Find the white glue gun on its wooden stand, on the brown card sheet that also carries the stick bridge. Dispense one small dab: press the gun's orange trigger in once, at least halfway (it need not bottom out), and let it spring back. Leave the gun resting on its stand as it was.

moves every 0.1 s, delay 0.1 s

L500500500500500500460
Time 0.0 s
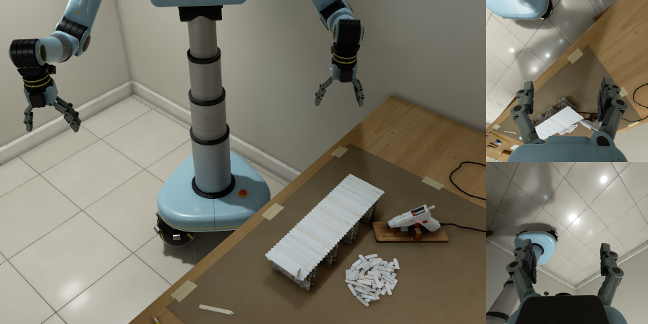C542 R368702512500600500400500495104e368673587 L568710549500600501600500505104e575675624

L504498493499501499500
L511496483497503497500
L517494473496505495500
L521492465495506494500
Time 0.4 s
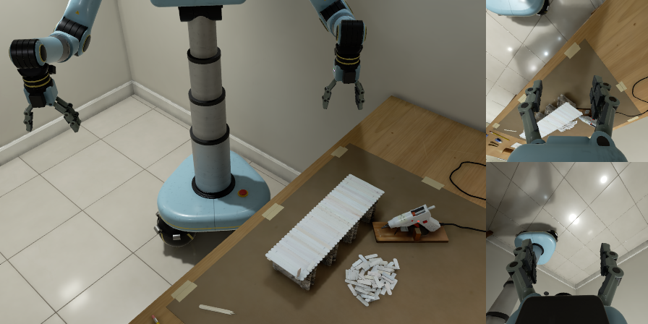C542 R368702512500600500400500495104e368673587 L573709542504600497600496501068e573675619

L524489461495507493500
L526486459495508491500
L526482459496509490500
L525480459497510490500
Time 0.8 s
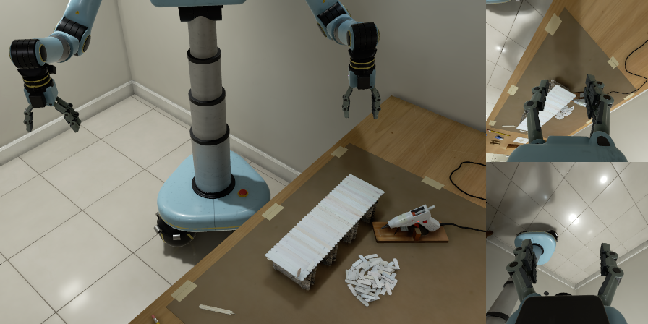C542 R368702512500600500400500495104e368673587 L584703525514599490598485490064e569672605

L525478459498512489500
L524475460499513488500
L522472462501513488500
L519470464502513488500
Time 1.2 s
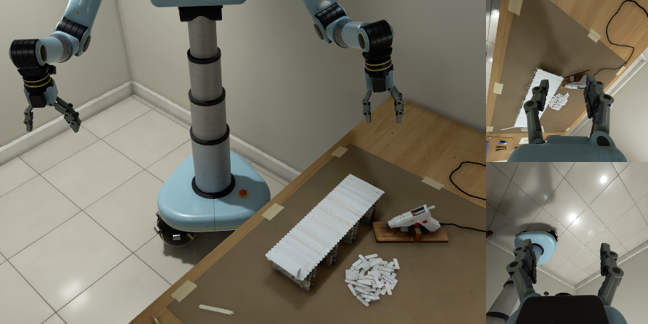C542 R368702512500600500400500495104e368673587 L594693508526595486592471472064e564665588

L516468467503514488500
L514467470504514488500
R500499501 L511467473505514488500
L509466475506514488500
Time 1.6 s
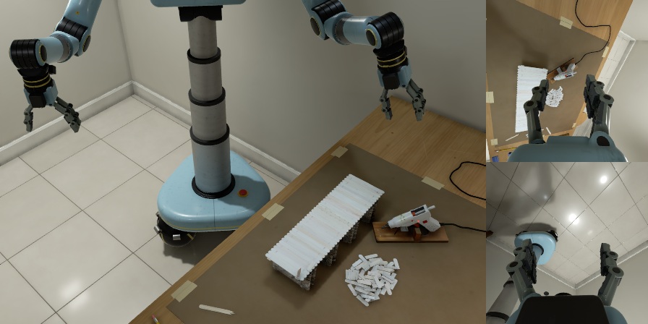C542 R368702512500600500400500495104e368673587 L601680494538591486578460452064e559654574

L507465477507513489500
L505465479507513490500
L504464481507513490500
L503464483508513489500
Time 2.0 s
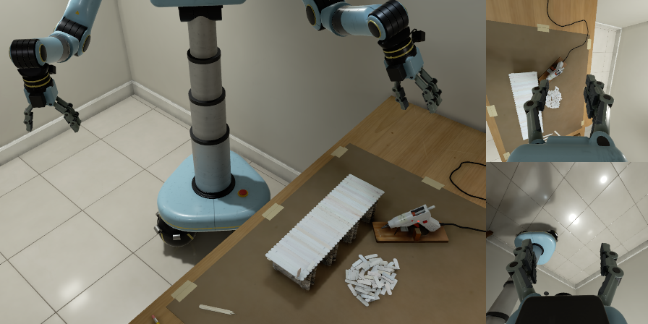C542 R368702512500600500400500495104e368673587 L603666485549586487561456434064e554641564

L502463485508513489500
L500463486509513490500
L499462487509513490500
L498462489509512490500
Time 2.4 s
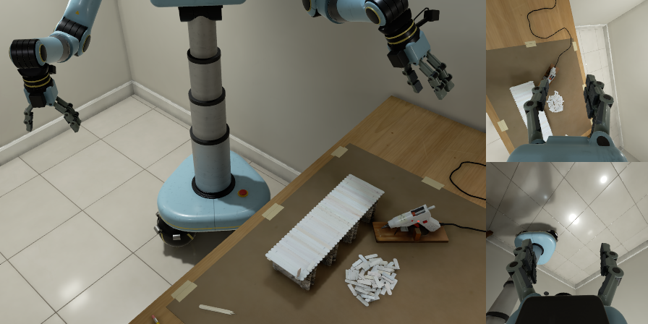C542 R368702512500600500400500495104e368673587 L604650478559580488539459418064e549628557

L498463490509511491500
L498463491509511491500
L498466493508510491500
L497469495508509492500
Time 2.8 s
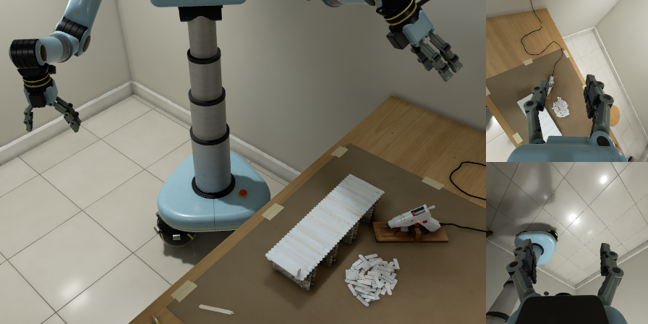C542 R368702512500600500400500495104e368673587 L603635474567573488520467408064e545616554

L497472496507507493500
L497475497506506494500
L497479497505506495500
L498482498505505496500
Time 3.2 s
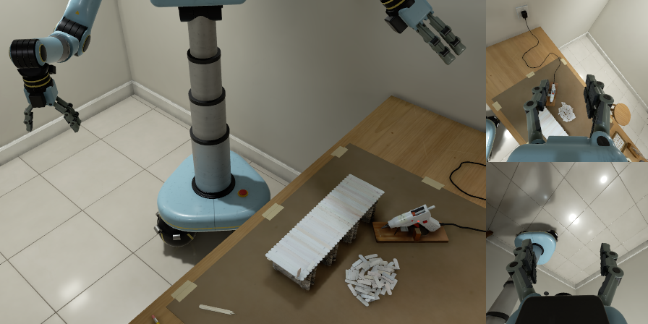C542 R368702512500600500400500495104e368673587 L602624472572568488508475404064e543608553

L499488499503503497500
L499495500
hold
L500499501500500500500
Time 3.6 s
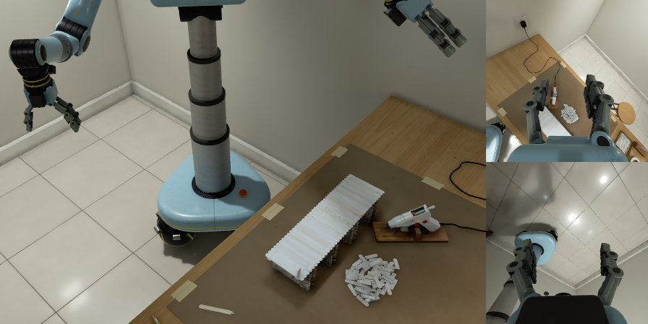C542 R368702512500600500400500495104e368673587 L601621472574567488505477403064e542606553

hold
hold
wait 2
R500502500 L500502500
R500505501e500505500 L500505500e500505500
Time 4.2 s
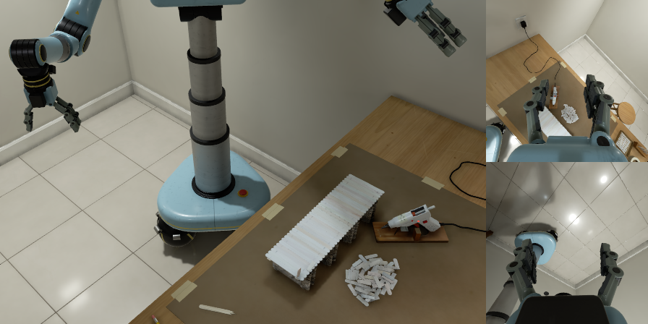C542 R368702512500600500400500495104e368673587 L601621472574567488505477403064e542607553

R500509501e500510500 L500508501e500510500
R500512501e500513500 L500512501e500514499
R500515500e500515499 L500514500e500516499
R500518501e500518499 L500517500e500520499
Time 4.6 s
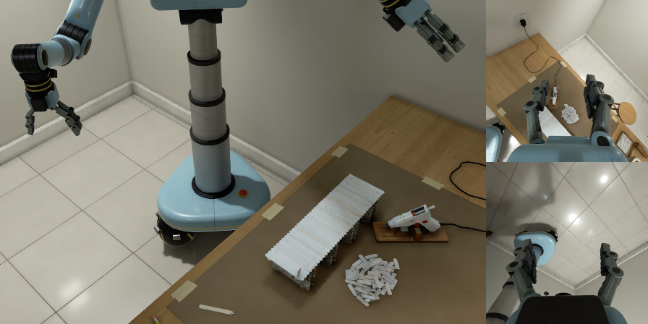C542 R368707512500600500400500495104e368678587 L601626472574567488505478403064e542612552

R500522501501500500500e500521500 L500520501e500523499
R500525501e501522500 L500523501e501526499
R500528501501500500500e501523501 L501526500e501529499
R500527502e501523501 L501524500e501527499
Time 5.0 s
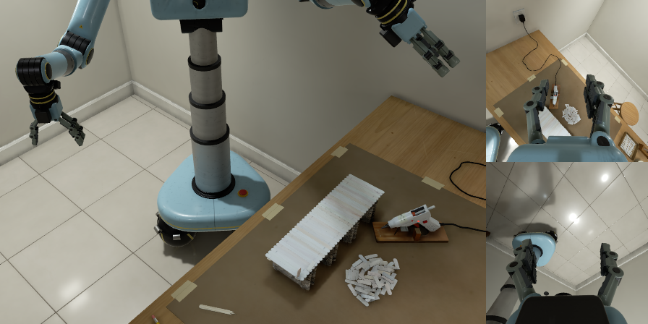C542 R368717512500600501400500495104e368688587 L601635472574567488505477403064e542624552

R500525502e500522501 L500522501e500525499
R500521501500500500500e500520500 L500518501e500522499
R500521501501500500500e500520499 L500518501e500522498
R500522501e500521499 L500519501e500523498
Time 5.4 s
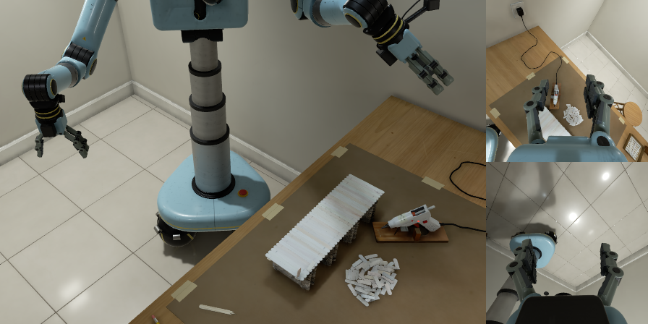C542 R368728513500600502400500495104e368697587 L602645472574567488504477403064e542634551

R500524501501500500500e500522500 L500522500e500524498
R500523502e500522500 L500520500e500523498
R500524502501500500500e500522500 L500520501e500524498
R500524502e500522500 L500520501e501524498
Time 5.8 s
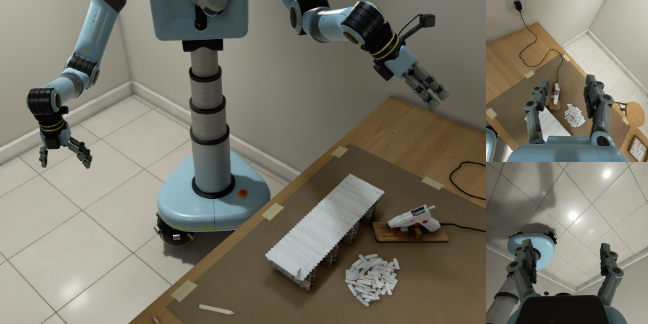C542 R368739513500600504400500495104e368707588 L601654472574567488504477403064e543645551

R500523501501500500500e500522499 L500519501e501524498
R500525502501500500500e500522500 L501521501e501525498
R500525502501500500500e500522500 L501521501e501524498
R500525502501500500500e500522500 L500520500e500523498
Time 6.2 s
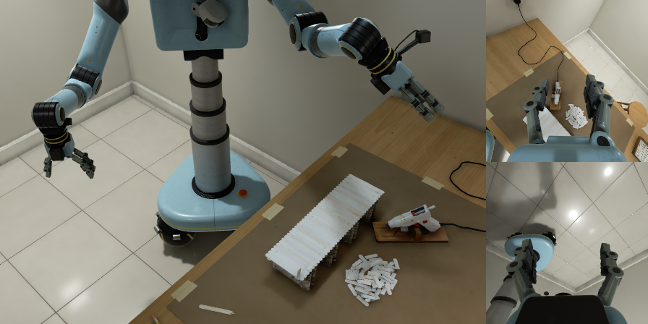C542 R368750514500600505400500495104e368716588 L602663472574567488504478403064e543656550

R500524502501500500500e500522499 L500519500e500523497
R500525502502500500500e500522500 L500519501e500524497
R500525502e500522500 L500519501501500500500e501524497
R500525503501500500500e500523500 L500519500e500524497
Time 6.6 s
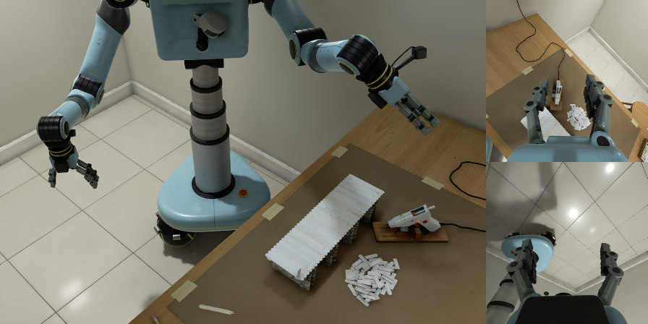C542 R368761514500600508400500495104e368726587 L602672472574567488504478403064e543667549

R499527503502500500500e500524501 L500521500e501526497
R499527503e500523500 L500521501e501527497
R500526503502500500500e500523500 L500520501e501526497
R500527503e501523500 L500521501e501526497
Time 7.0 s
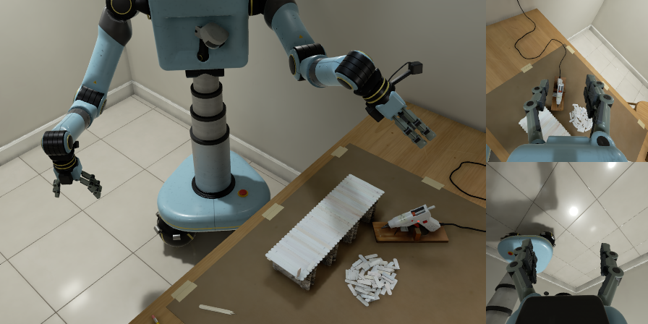C542 R368773516500600510400500495104e368736588 L602681472574567488504478402064e544679548

R500527503502500501500e501523500 L500521500e501526497
R500528504502500501500e501523501 L500521500e501526497
R500527504502500500500e500523501 L500519500e501525497
R500528504502500500500e500523501 L500520501e501526497
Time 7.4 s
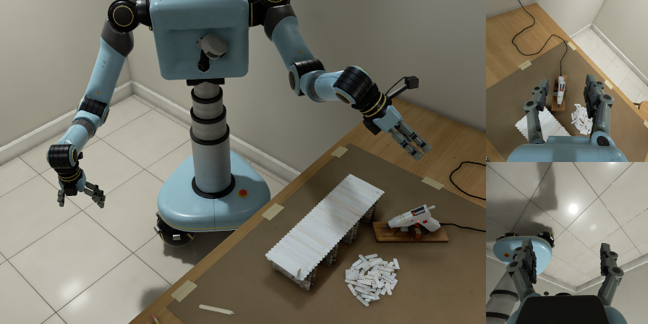C542 R368785517499599513400500495104e368746588 L602690472574567488504478402064e544690546

R500526503502500500500e500522500 L500519501e501525497
R500526504502500500500e500522500 L500519500e501525497
R499527504502500500500e499523501 L500519500e501524496
R499528504502500500500e499523501 L500519501e501525496
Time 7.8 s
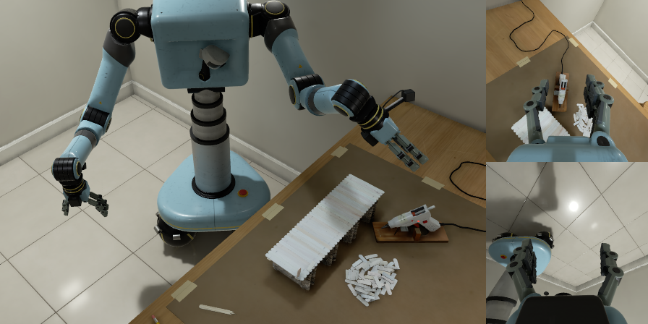C542 R368797518499599516400500495104e368756588 L601699472574567488504478402064e544702545

R500528504502500500500e500523501 L501520501e502526496
R500528505502500500500e500523501 L501520500e502526496
R500528505503500500500e500524501 L500520500e501525496
R500528505503500500500e500523500 L500519501e501526496
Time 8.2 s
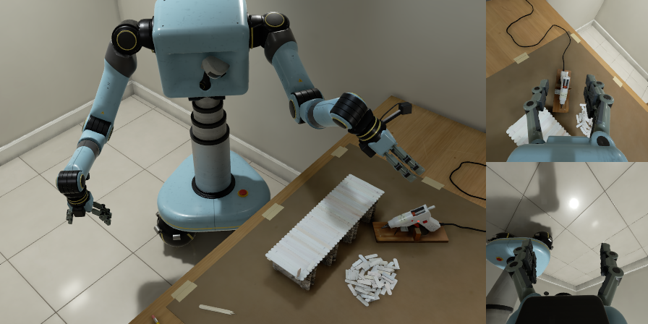C542 R368809520499598520400500495104e368766588 L602708471574567488504478402064e545713543

R500529506502500500500e500523501 L500519501e502526496
R500529506502500501500e500523502 L500519501e502526496
R499527505503500501500e500523501 L500518501e502525496
R500523505e498522500 L500516501e502523495
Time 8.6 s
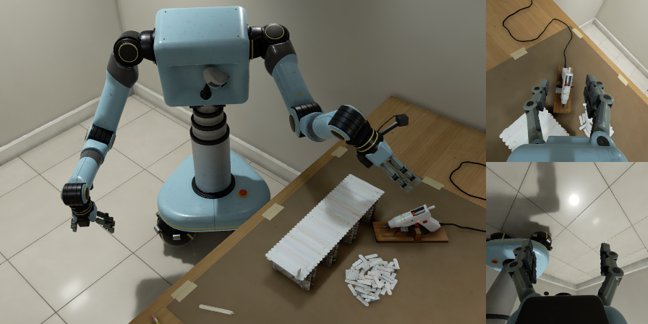C542 R368822523498597523400500495104e368776589 L601716472574567488504478402064e546725541

R500519504502500500500e497520501 L500512501499499500500e502520494
R500514504e498514500 L500507501e501514496
R500509502501500500500e499508500 L501504501e501507498
hold
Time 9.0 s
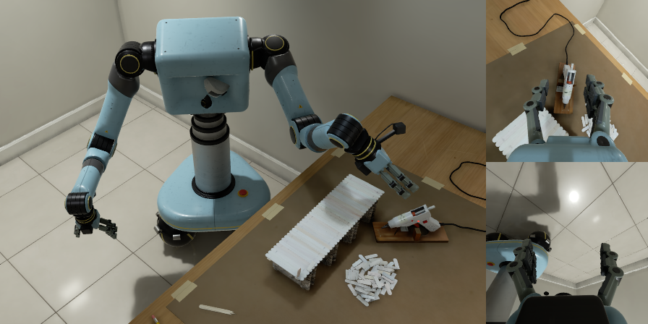C542 R368830524498597526400500495104e368783589 L601721472574566488505477403064e546731540

R500502501 L500501501
hold
hold
hold
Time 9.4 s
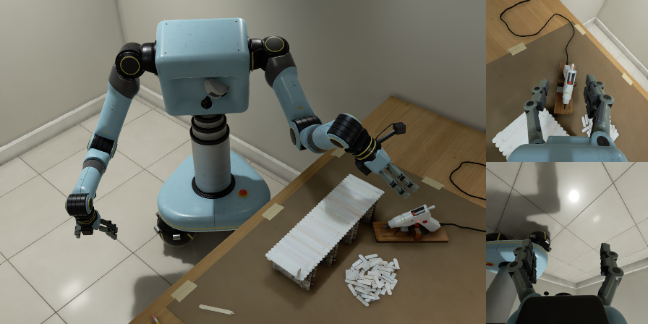C542 R368830524498596526400500495104e368783589 L602721472574566488505477403064e546731540

hold
hold
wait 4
L503502496503501500500
L506506492507501500500
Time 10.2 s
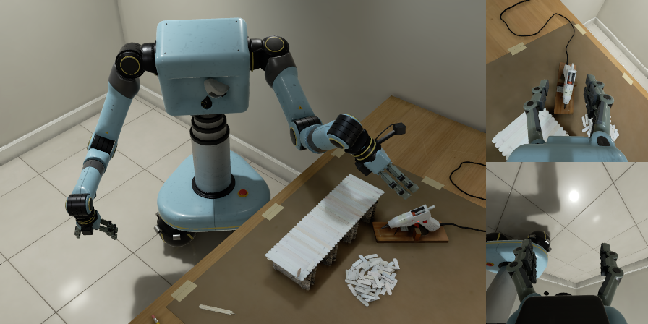C542 R368830524498596526400500495104e368783589 L602721472574566488505478403064e546730540

L508509490510500500500
L509511489511500499500
L509513490510501499500
L508515491508501500500
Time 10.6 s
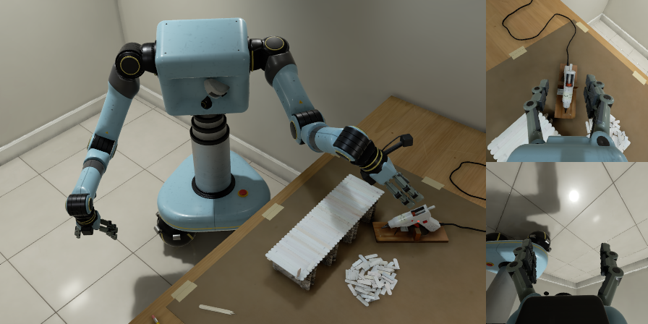C542 R368830524498596526400500495104e368783589 L606726467574567499504493400064e546720537

L507515494505501500500
L506514497
L505513499501501500500
L504511500
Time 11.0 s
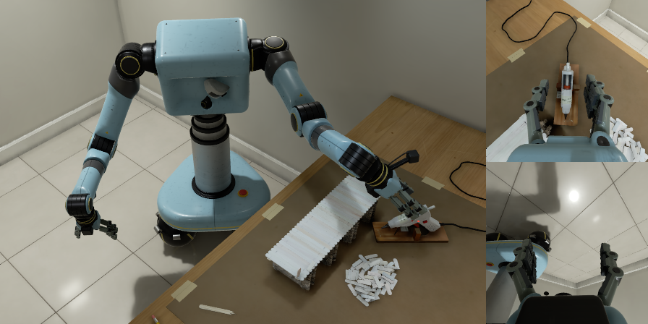C542 R368830524498596526400500495104e368783589 L608733465574567503504500400064e546716537

L502506500
hold
hold
hold
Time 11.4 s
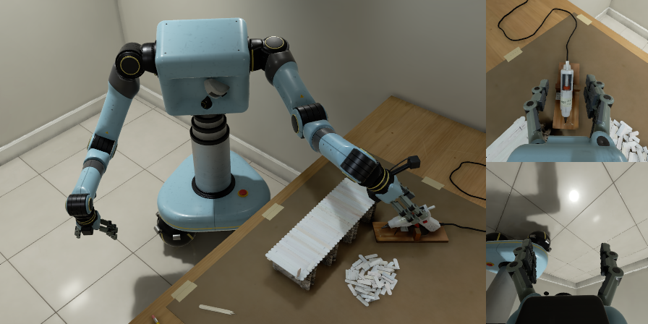C542 R368830524498596526400500495104e368783589 L609735465574567503503500400064e547717537

hold
R500501500 L500500500
R500507502501500500500e499506500 L500507500e500510499
R500518505502500500500e499515501 L500516500e501524497
R500528507503500500500e499522502 L500522500e502533496
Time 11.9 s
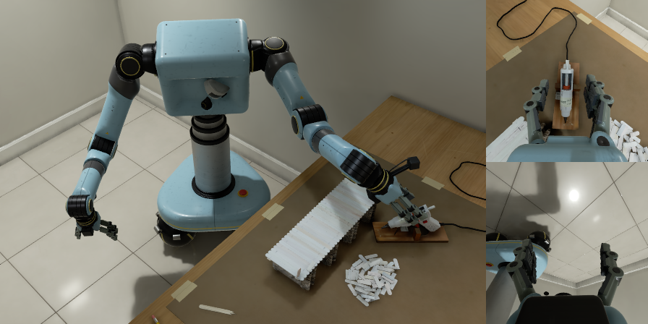C542 R368835525498596528400500495104e368786589 L609739465574567503503500400064e547722537

R499528506503500500500e499523501 L500518500e502532495
R499520505502500500500e499518501 L500510501e501524496
R500509503 L500502502
R500501501
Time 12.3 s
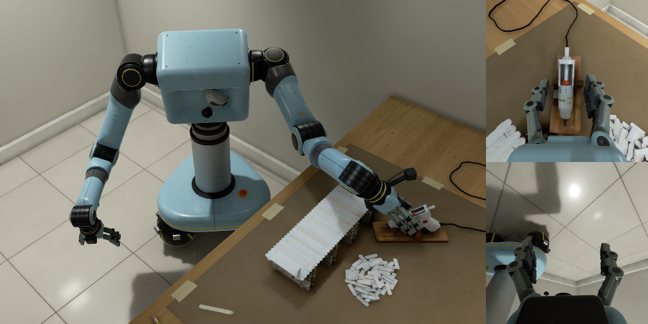C542 R368844527498595531400500495104e367793590 L609744465574567502503500400064e548733535

L500498501
hold
hold
L500499500499500500460
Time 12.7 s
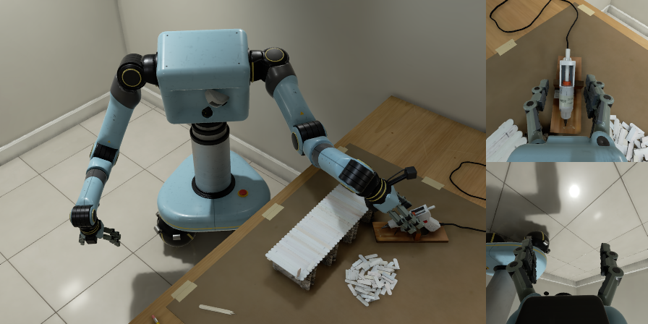C542 R368843527498595531400500495104e368793590 L609744465574567503503500400064e548732535

L500500500500500500460
L500500501500500500460
L500500501500500500460
L500500501500500500468
